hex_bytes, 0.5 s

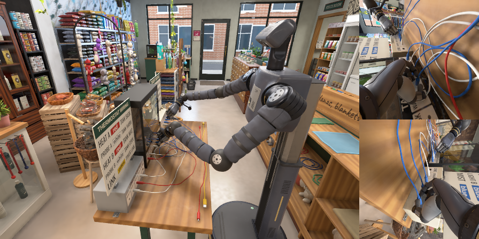R -102 601 1358, -70 71 7, -11 0 -99, 0, tips 23 36 105, 19 58 107, 6 45 63, -11 43 55, -22 42 50. L -134 601 964, -68 73 2, -11 -8 -99, 12, tips 17 -27 107, 18 -63 108, 6 -44 74, -10 -40 66, -21 -39 59. Base. Camera 1526, 0 41 91, 100 0 0

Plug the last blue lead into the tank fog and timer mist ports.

800800800800800800FFF80080080080080080080080080080080080080080080080F7FE7E77FE825805ECE8057C3802800800800800800800800800800800800800800800800
